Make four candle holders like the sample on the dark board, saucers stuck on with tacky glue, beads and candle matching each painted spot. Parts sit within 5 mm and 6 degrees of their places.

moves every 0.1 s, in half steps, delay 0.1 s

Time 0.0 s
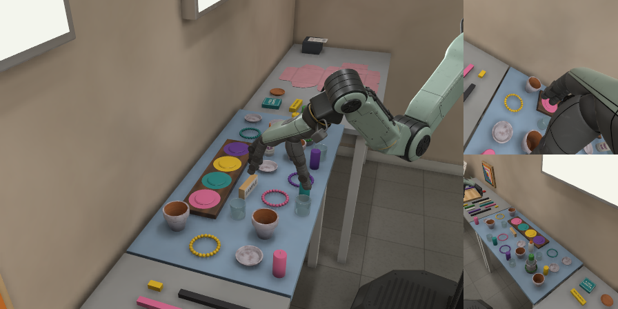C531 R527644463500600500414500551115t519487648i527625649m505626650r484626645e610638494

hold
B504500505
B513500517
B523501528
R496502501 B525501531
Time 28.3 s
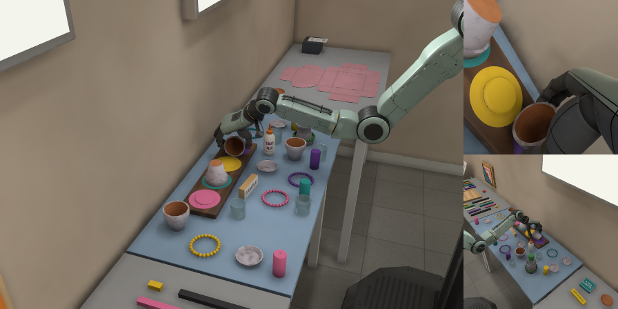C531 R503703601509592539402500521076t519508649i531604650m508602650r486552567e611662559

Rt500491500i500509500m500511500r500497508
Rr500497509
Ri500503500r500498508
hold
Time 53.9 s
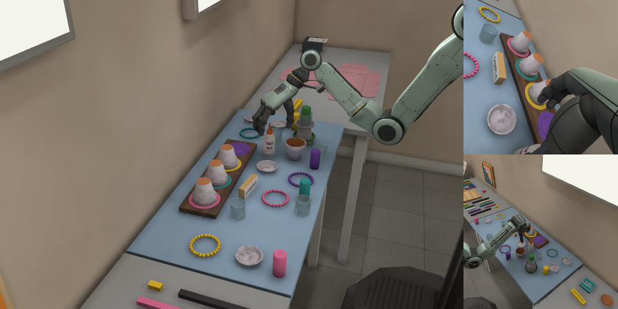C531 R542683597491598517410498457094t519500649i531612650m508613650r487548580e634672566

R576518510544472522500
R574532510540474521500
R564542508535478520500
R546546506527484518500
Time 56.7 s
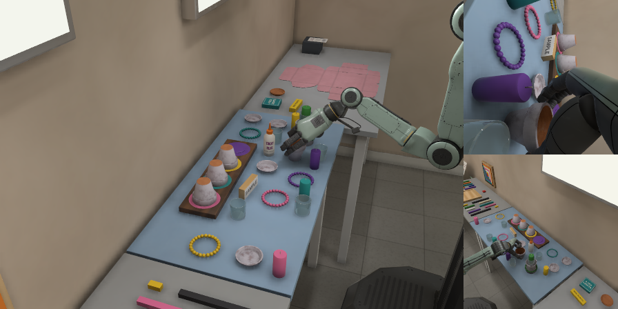C531 R560705601461579547423500436088t519502649i531609650m508610650r487548580e668678545

Rt500511500i500489500m500489500
Rt500511500i500489500m500489500
Rt500501500i500501500m500500499
Rt500505500i499501500m500499499r500500498
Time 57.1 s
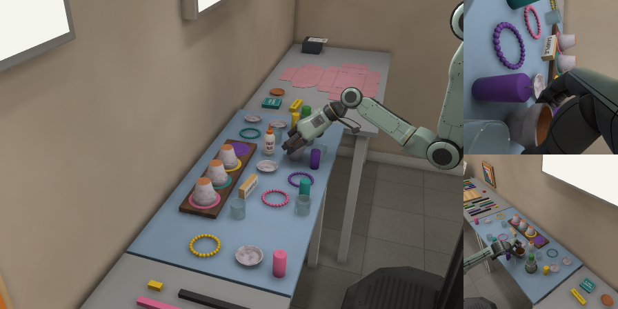C531 R560705601461579547423500436072t519509649i531600650m508601650r487548580e668678545

Rt501511500i499499500m500498499r500500496
R498484500498502500500i499496500m500495500
R496452501493506494500t500512499i500492499m500492499r500500496
R491426504484514488500m500491499r500500497
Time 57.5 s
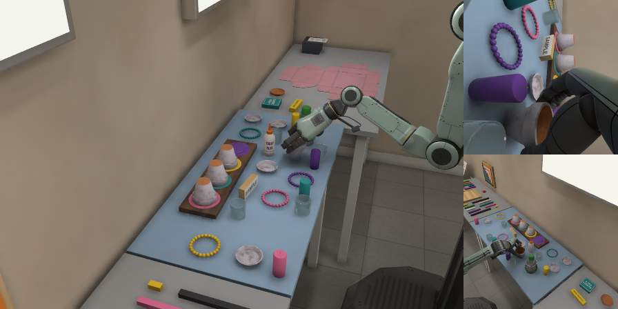C531 R559700601463581546422500437071t520512649i530601650m508602650r487548576e666678547

R482410508477522485500i500492500r500500497
R473406512471526481500t500513499i499494500r500501497
R462414516469528481500r500501497
R455426521469528483500
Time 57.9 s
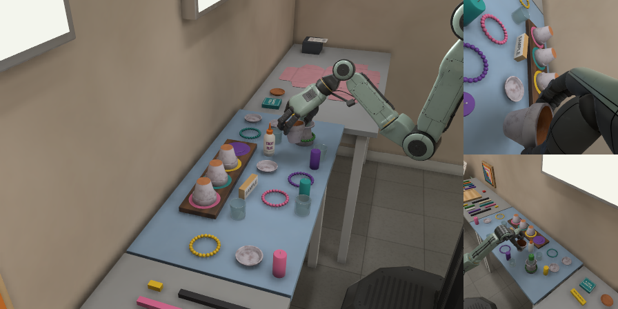C531 R553679603484594532410500455070t520511649i531600650m508601650r487549571e646676561

R445436527467528485500r500501497
R434448531462530486500
R425462535460532487500
R418474539457534491500i500495500r500501498
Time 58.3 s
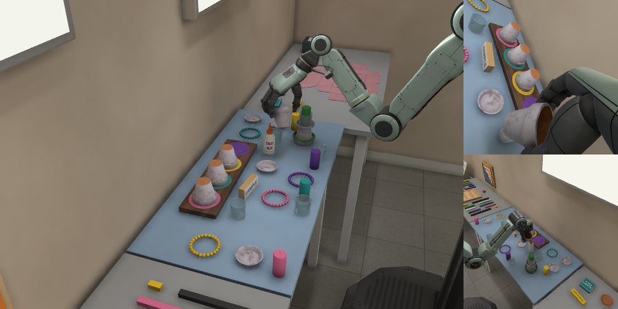C531 R541670608498600508403501475070t520511649i531600650m508601650r486550569e625665577

R415488543456536495500
R417502543455534498500
R422516540457534501500
R426536537460534504500
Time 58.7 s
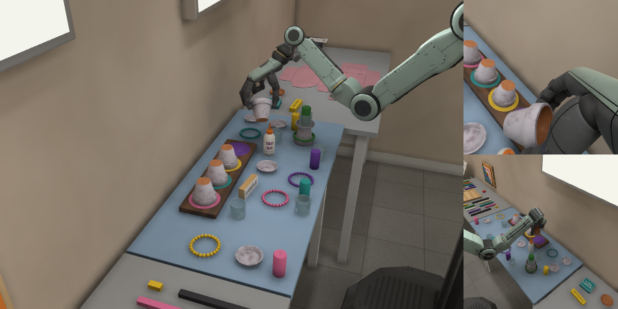C531 R522670616501596473400501501070t520511649i531600650m508601650r486551567e613654588

R433556535460534506500
R448582530461534510500
R464602523463534512500
R482608515471528512500
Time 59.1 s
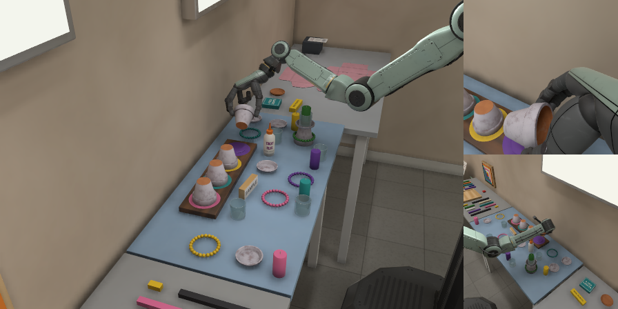C531 R509686621487583446403501525070t519511649i531600650m508601650r486551567e612651593

R494598507481520510500
R500576502490510506500
R502552500
R502528500
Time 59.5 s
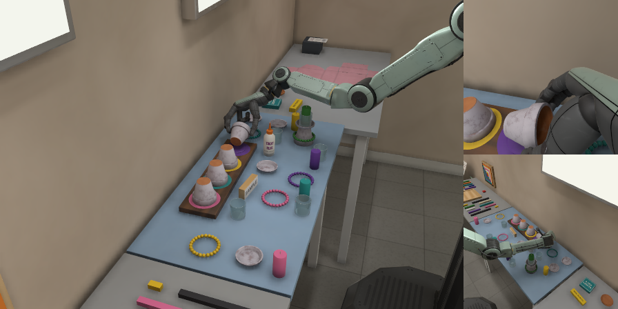C531 R508702622479577439406500533070t519511648i531600650m508601650r486551567e614652593

R502510498502502500500
hold
hold
Rt500510500i500496500m500495500r500501500
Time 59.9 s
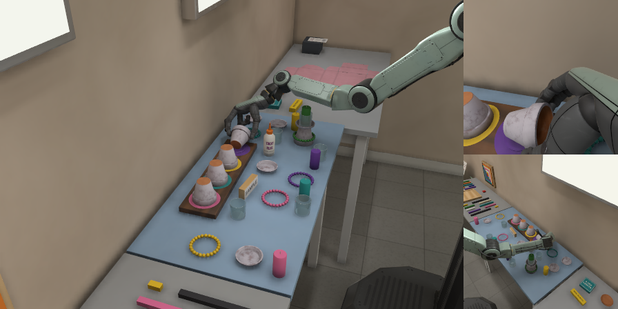C531 R508703622479577440406500534070t519511648i531600650m508601650r486551567e614653593

Rt500503500i500499500m500498500r500501500
Rt500499500i500501500m500501500r500499500
Rr500499500
Rt500499500i500501500m500501500
Ri500501500m500501500
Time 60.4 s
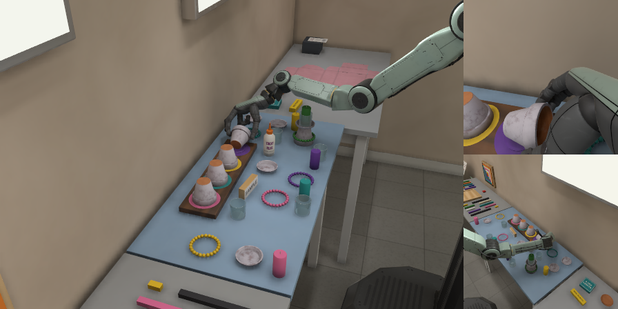C531 R508703622479577440406500534074t519509649i531601650m508603650r486551567e614653593

Rt500497500i500503500m500503500
Rt500494500i500507500m500506500r500499504
Rt500491500i500510500m500509500r500499506
Rr500498509
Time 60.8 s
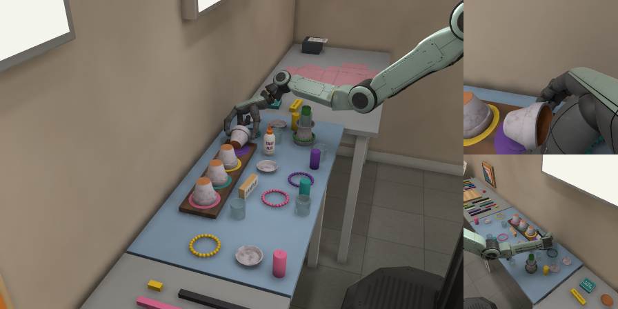C531 R508703622479577440406500534089t519502649i531610650m508610650r487550572e614653593

Rr500499507
Rr500499506
R500500500502500498500
R498494498513500495500r500500502
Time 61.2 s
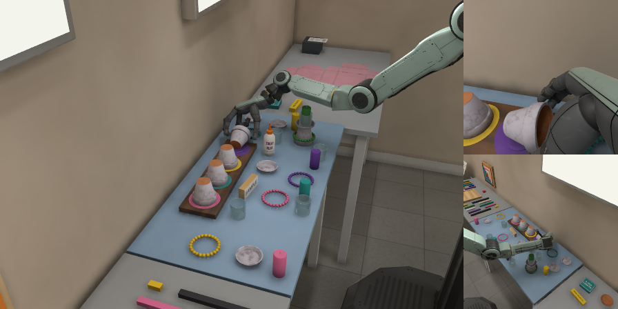C531 R508703622479578441406500534094t519499649i531612650m508612650r487548579e614653592

R496488491529500490500r500500501
R495488485542500485500
R493490478549500482500
R491492477553500481500
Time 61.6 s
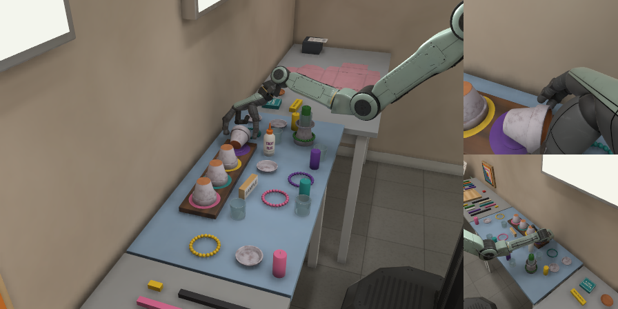C531 R508702620488593466406500534094t519499649i531612650m508612650r487548579e614657584

R493496478556498479500
R493498478556498479500
R493502478556500479500
R493502478556500479500
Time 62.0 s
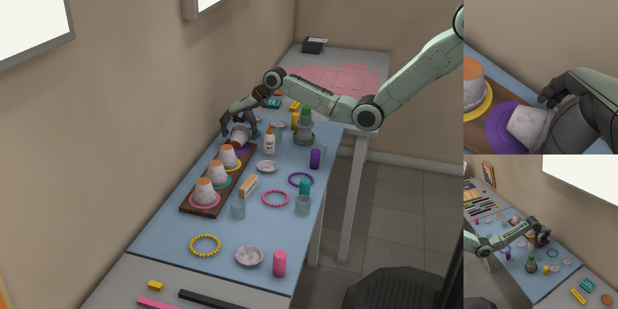C531 R507702617504599513406500534094t519499649i531612650m508612650r487548579e612660572

R493504478556500479500
R492510480556500479500
R492514480554500479500
R494516482551498480500
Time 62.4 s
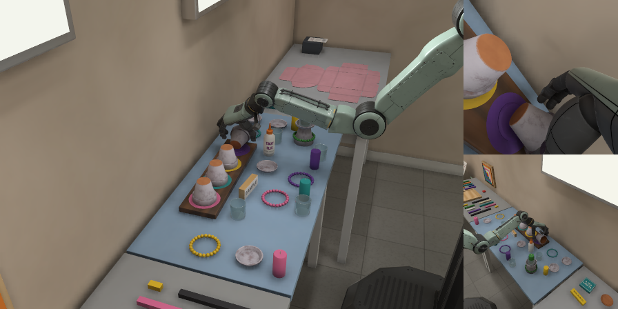C531 R506703615517587547406500535094t519499649i531612650m508612650r487548579e609661561

R495516487549498482500
R496516489540500486500
R497512493529500490500
R498506498516498493500
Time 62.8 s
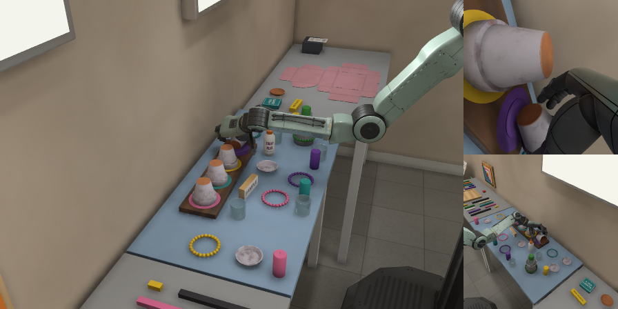C531 R505705613525566570406500534094t519499649i531612650m508612650r487548579e606659555

hold
hold
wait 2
R500502500
R502502500
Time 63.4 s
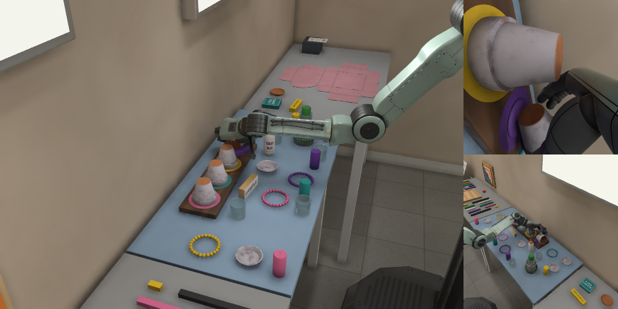C531 R505705613526565572406500534094t519499649i531612650m508612650r487548579e605659555

hold
hold
hold
Rt500504500i500497500m500496500
Rt500508500i500493500m500493500
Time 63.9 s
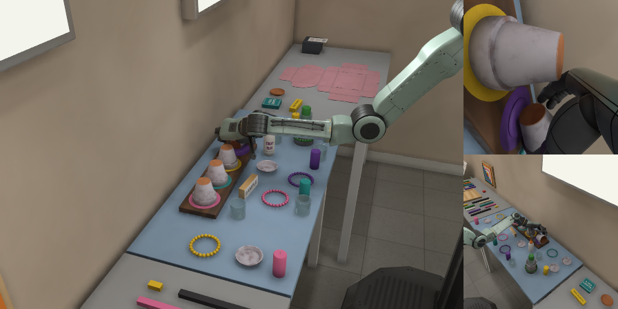C531 R505705613526565572406500534093t519500649i531612650m508612650r487548579e606659555

Rt500511500i500490500m500490500
Rt500511500i500489500m500489500
Rt500511500i500489500m500489500
Rt500511500i500489500m500489500
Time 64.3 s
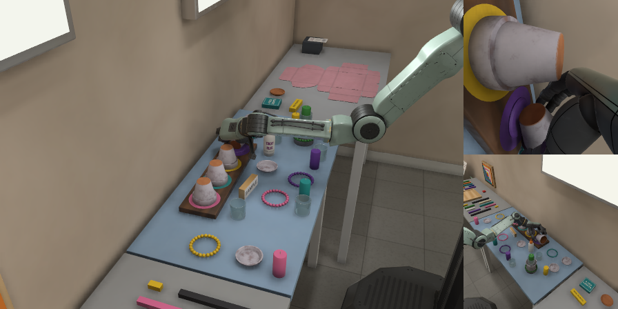C531 R505705613526565572406500534067t520513649i531599650m508599650r487548579e606659555

Rt500510500i500489500m500489500
Rt500509500i500495500m500495500
Rt500497500i500495500m500501500
Rt500502500i499499500m500498499
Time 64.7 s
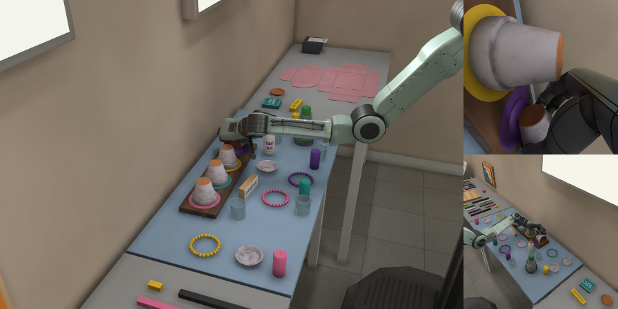C531 R505705613526565572406500534055t520518649i531590650m508594650r487548579e606659555

Rt500507499i499496499m500494498r500500497
Rt501514498i499496499m500493498r500500496
R500484500m500494499
R500456500496500501500t501514498i500494499m500492499r500500497
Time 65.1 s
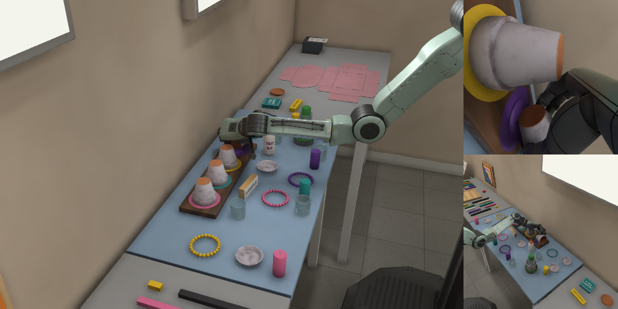C531 R505704613526565572406500534053t520519649i531589650m508593650r487548576e606659555

R502448502482500506500t500513499r500500497
R503464507464498515500r500500497
R504480509451496518500r500501497
R504488509447496519500r500501497
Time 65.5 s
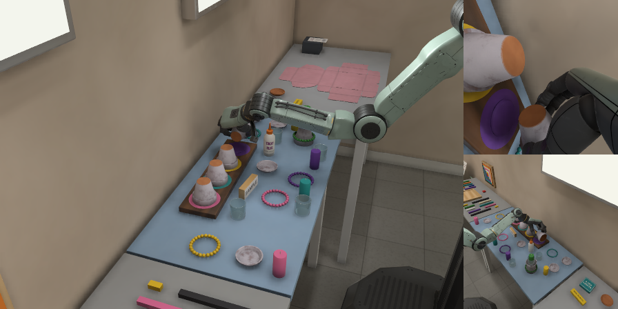C531 R506697613518582554405499532052t520518649i531588650m508592650r487549572e608661559

R504490509445496519500
R502492509445496519500r500501497
R502492511443496518500
R504492511443496518500
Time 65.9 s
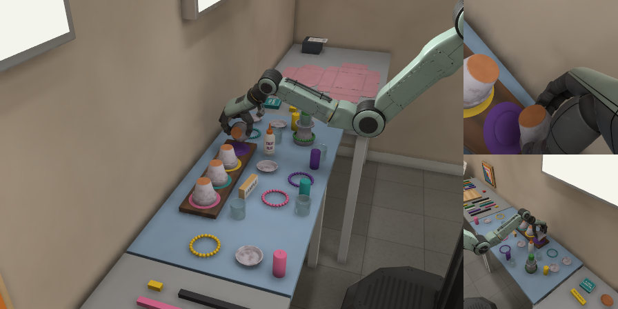C531 R505696614504599516404499529052t520518649i531588650m508592650r487550569e611660569

R504494511441496518500r500502498
R504496511441496518500
R502496511441496518500
R502500509441496516500
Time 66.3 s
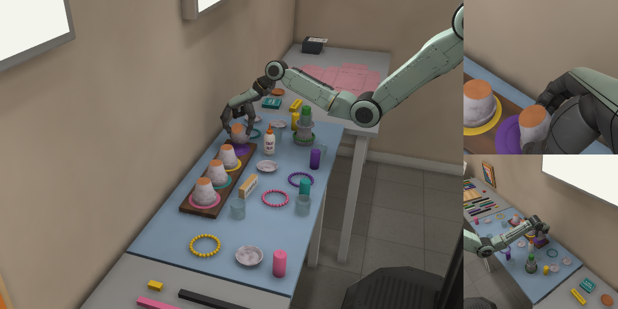C531 R506694614490594467403498525052t520518649i531588650m508592650r487552567e612657581

R500500508441496516500
R500502508446496515500
R501504506452496512500
R499506504459498510500
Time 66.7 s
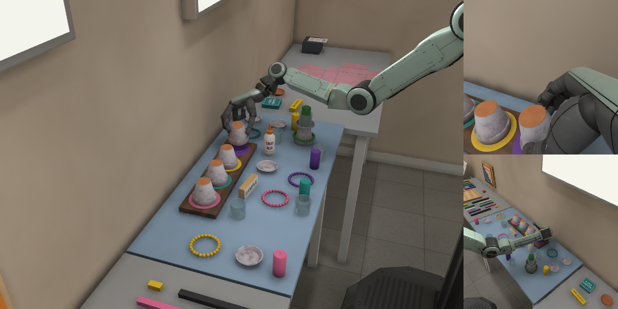C531 R505694613484575436403498522052t520518649i531588650m508592650r487552567e611651592

R500508502468498507500
R500510500474498507500
R500518500481500504500
R500532502491500502500
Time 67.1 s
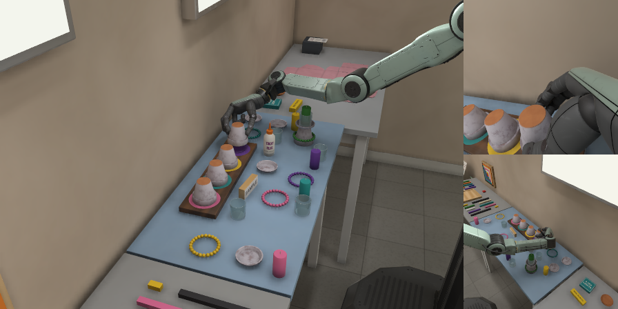C531 R505697613481559421402498521052t520518649i531588650m508592650r487552567e607643599

R500532500
hold
R500502500
hold
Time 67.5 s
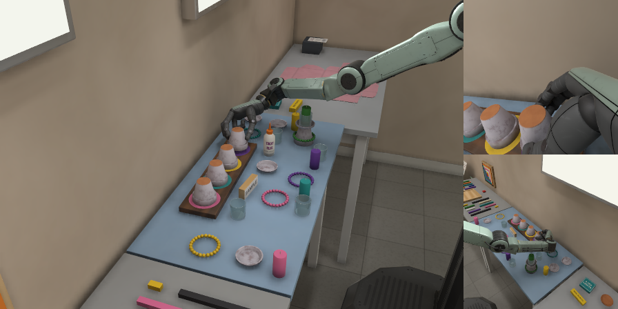C531 R505700613481559421402497521052t520518649i531588650m508592650r487552567e605639601

hold
R498514500505500497500
R497524497509500496500
R497516497
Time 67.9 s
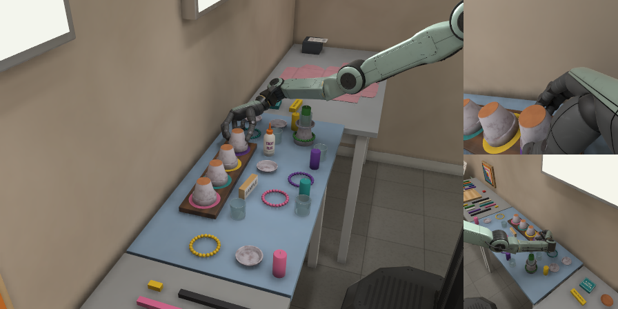C531 R505703613482562423402498521052t520518649i531588650m508592650r487552567e604639601

R500504500502500498500
hold
R500502500
hold
Rt500511499i499497500m499494499
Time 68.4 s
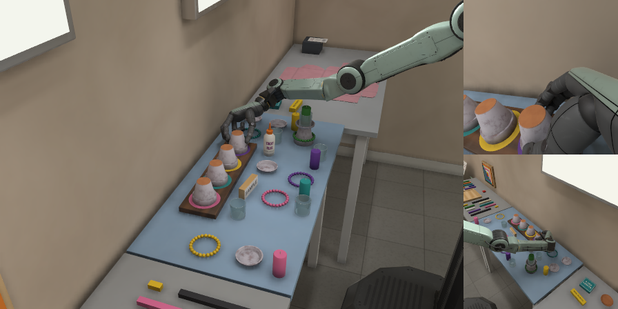C531 R505703613483562424402499521053t520518649i531588650m508592650r487552567e604639601

Rt500504500i500499500m500498500
R500502500t500499500i500501500m500501500
hold
Rt500499500i500501500m500501500
Ri500501500m500501500
Rt500497500i500503500m500504500
Rt500494500i500509500m500507500r500498504
Rt500491499i500512500m500509500r500497507
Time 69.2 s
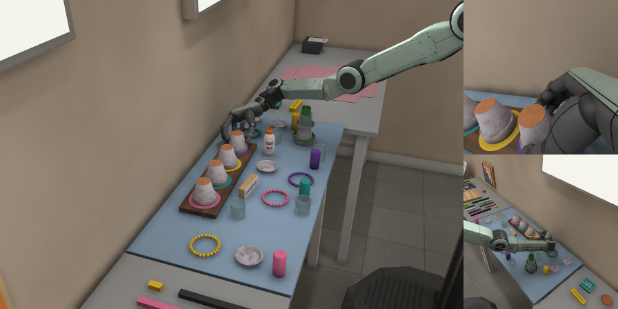C531 R505704613483562424402499521062t520514649i531592650m509597650r487552568e604639601

Rt500491500i500513500m500510500r500497509
Rt500490500i499512500m499510500r500498507
Rt500490500i499512500m499511500r500500505
Rt500490500i500512500m500511500r500500503
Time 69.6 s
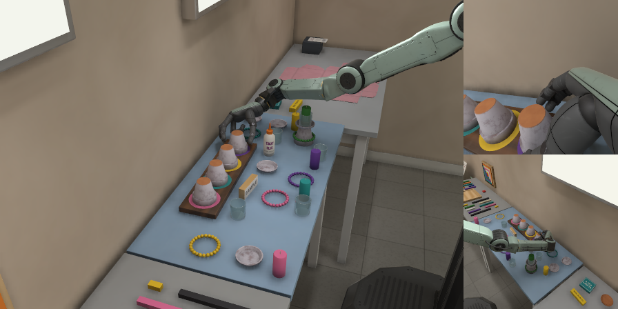C531 R505704613483562424402499521088t520502649i531609650m508610650r487548577e604639601

Rt500494500i500508500m500507500r500500502
hold
Rr500500501
R502498502
R504492511504500499500
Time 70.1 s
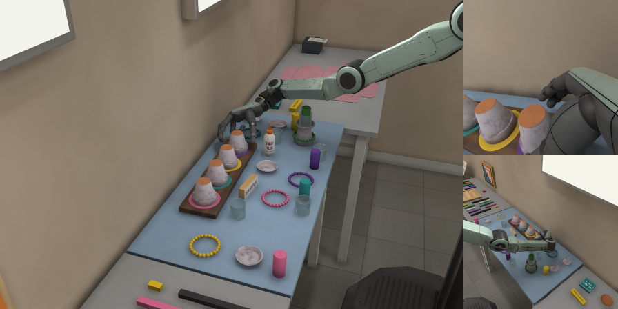C531 R505704613483562424402499521102t520495649i531617650m508616650r487548579e604639601

R509486524513498497500
R518486547528492494500
R526488567541488492500
R527492571546486494500
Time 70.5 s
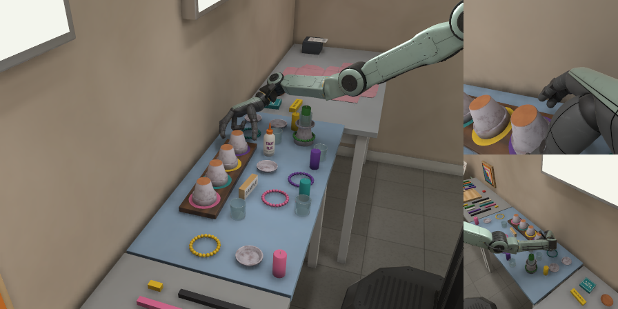C531 R508702621488574434401499517102t520495649i531617650m508616650r487548580e607640602

R527496565550484495500
R526498561550484495500
R524502558550486495500
R525512557550486497500
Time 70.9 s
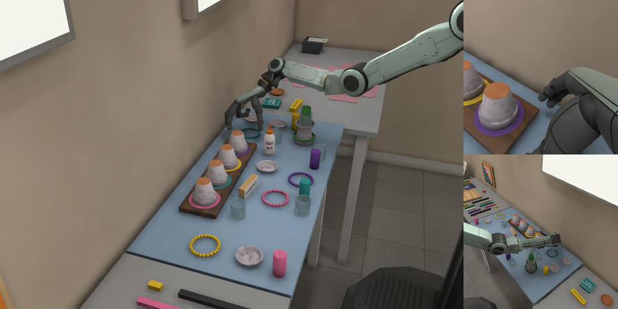C531 R514702638497594466400499505102t520495649i531617650m508616650r487548580e609643601

R523524552545488500500
R518538539537490500500
R511542523527492500500
R505528507514496501500
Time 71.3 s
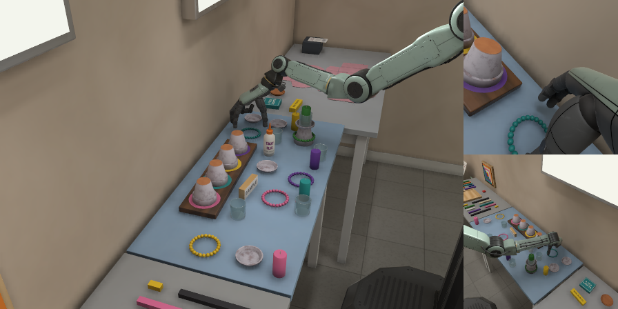C531 R519708649499600496400499497102t520495649i531617650m508616650r487548580e612647598

hold
hold
hold
hold
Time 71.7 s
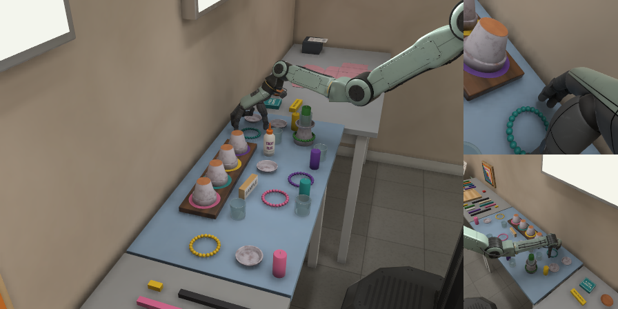C531 R519711650499600500400499496102t520495649i531617650m508616650r487548580e612648597

Rt500499500i499501500m500493499
Rt500497500i495504500m498467490
R500500500t500494499i492507499m498448470
Rt500493499i492506499m500447447
Ri494504499m502469455
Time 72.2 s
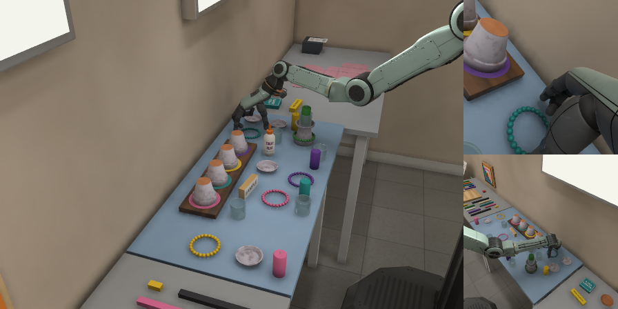C531 R519711650499600500400499496087t520491648i525623649m505573631r487548580e612648597

Ri496501499
Rm500497492
Rm500499494
hold
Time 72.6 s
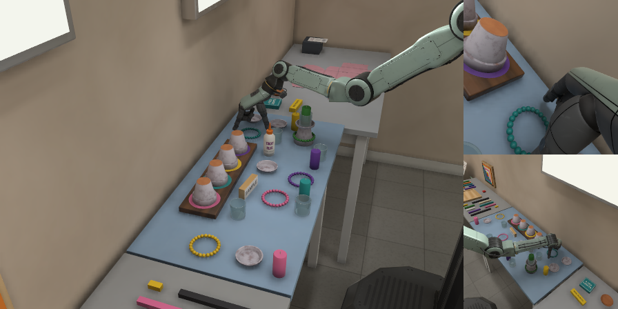C531 R519711650499600500400499496080t520487648i520621650m508552594r487548580e612648597

hold
Rt500505501i500501500
Rt500508501i500497500
Rt500508501i500496500
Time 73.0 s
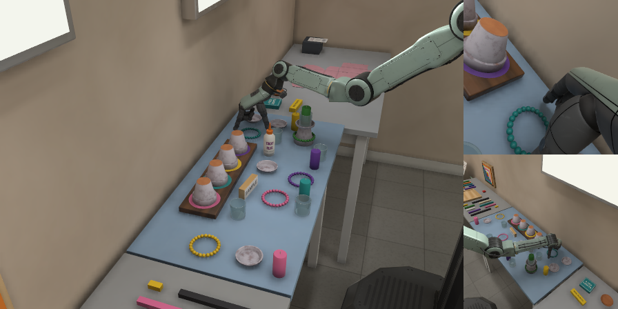C531 R519711650499600500400499496075t520492649i520620650m508552590r487548580e612648597

Rt500506500i500496500
Rt500501500i500499500
Rt500505501i500495501m500500498r500500499
Rt500501500i500498500m501500500r500500501
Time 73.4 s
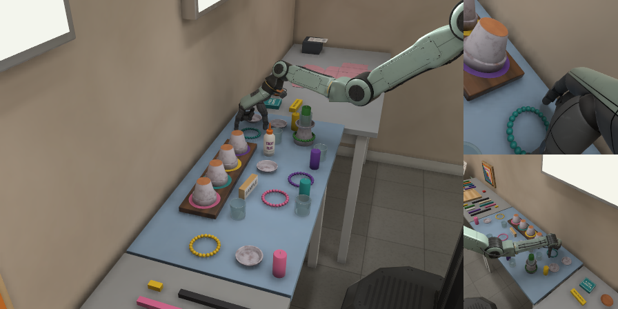C531 R519711650499600500400499496066t520498649i520614651m508552589r487548579e612648597

Rt500504500i500497500r500500499
Rt500507501i500494501m500500498r500500497
Rt500499500i500501500m499500500r500500501
Rr500500501
Rt500494499i500505499
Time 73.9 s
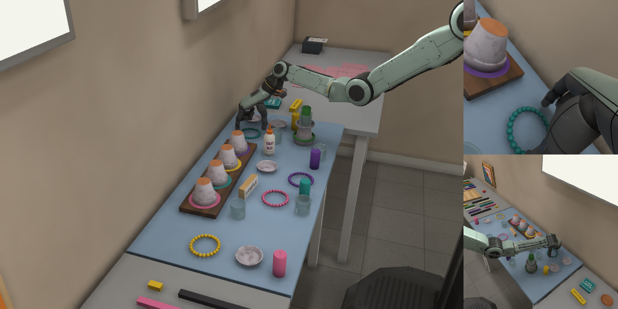C531 R519711650499600500400499496063t520500649i520612651m508552589r487548579e612648597

Rt500495499i500504499m500500501
hold
R500510500i500502500
R500522500
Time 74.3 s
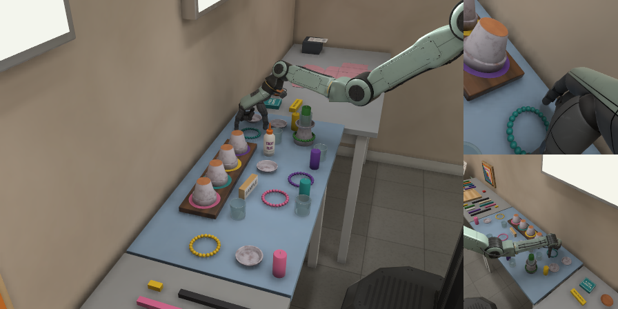C531 R519711650499600500400499496069t520496648i520616650m508552590r487548580e612648597

R498526500
R500522500
R500512500
hold
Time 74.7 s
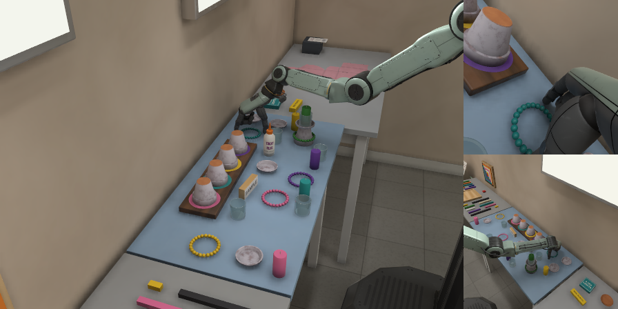C531 R519716650499600500400499496070t520495648i520617650m508552590r487548580e612647598

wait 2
Rt500504500i500498500
R500502500500500500500t500508500i500494500
Rt500511501i500491500
Rt500513501i500490500
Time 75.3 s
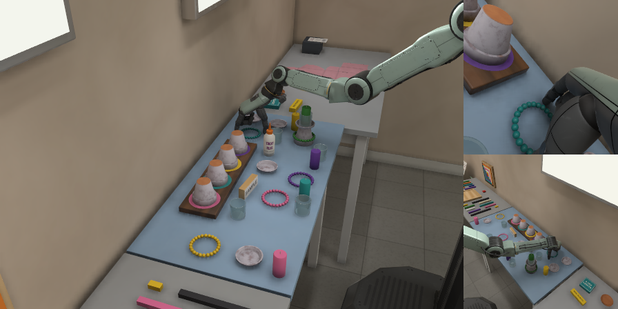C531 R519716650499600500400499496065t520499648i520613650m508552590r487548580e611647598

R500504500t500507500i500490500
Rt500501500i500499500
Rt499505501i500497501m500500499r500500499
Rt500510501i501493501m500500496r500500497
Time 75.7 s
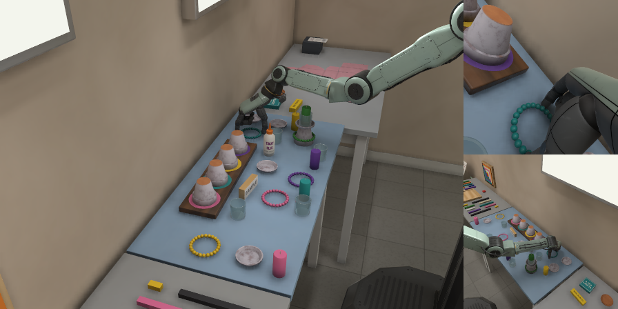C531 R519716650499600500400499496059t520502648i519608650m508552590r487548580e611647598

Rt500512501i501490501r500500496
Rm501500496
Rm501500496r500500497
Rr500500497
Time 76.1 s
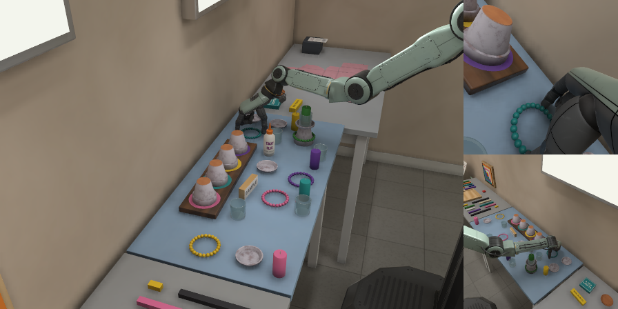C531 R519716650499600500400499496058t520503649i520608650m508552585r487548576e611647598

R500496498m500500496r500500497
R499466496m500500496r500501497
R495432487r500501497
R487410464m500500496r500501497
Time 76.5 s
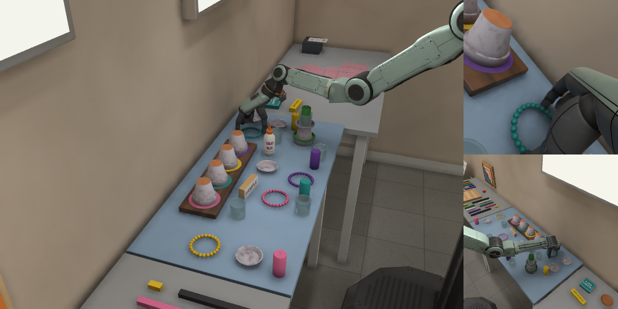C531 R519710649499600500400499496058t520503649i520608650m508552580r487549572e612649596

R480406440
R469418417m500501497r500501497
R461442397
R457460386
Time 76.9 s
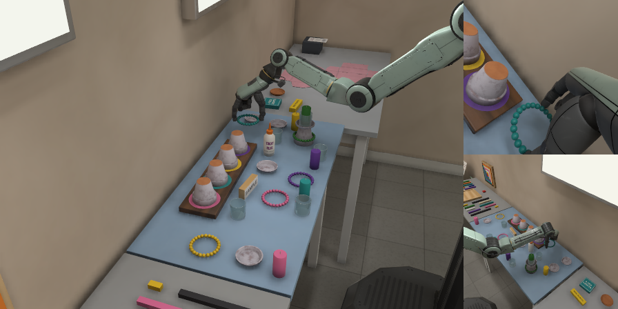C531 R514692634499600500400499496058t520503649i520608650m508553576r487550568e610653588

R456474382m500501499r500501499
R457484380
R457492378
R457498380
